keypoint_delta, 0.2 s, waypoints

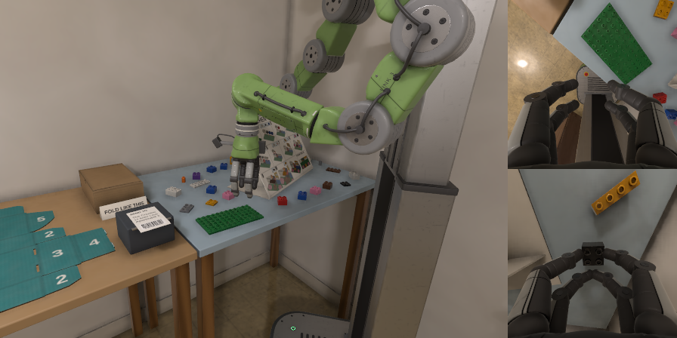R 16 407 1423, 0 100 1, -78 0 62, 25, tips 18 -19 146, 18 22 146, -18 5 146, -18 -5 146. L -12 323 751, 0 100 0, 20 0 98, 42, tips 18 29 147, 18 -29 147, -18 -29 147, -18 29 146. Base. Camera 467, 1 34 94, 100 -3 0

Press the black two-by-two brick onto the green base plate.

R489490498489500506512500488t500527486i500461479m500464473r500536473 L500500500499500496501500504t500500500i500500500m500500500r500500500 B500500500
